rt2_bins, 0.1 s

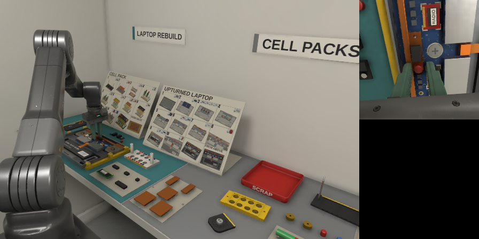R 512 460 30, 0 0 -100, -100 0 0, 22. Base. Camera -111 -556 553, 72 59 -35, 64 -77 3

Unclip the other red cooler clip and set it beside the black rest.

0 128 128 128 128 128 128 255 128 128 128
